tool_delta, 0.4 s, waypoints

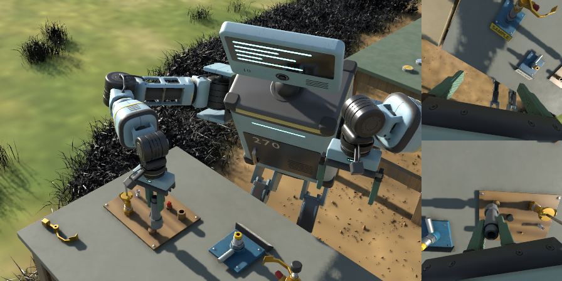R -144 969 1032, 0 100 -1, -87 0 49, 24. L 327 749 853, 0 100 0, -90 0 43, 110. Base. Camera 1914, 1 58 81, 100 -2 0

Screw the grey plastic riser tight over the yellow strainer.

R476401468500500575476 L500499500 B500500500
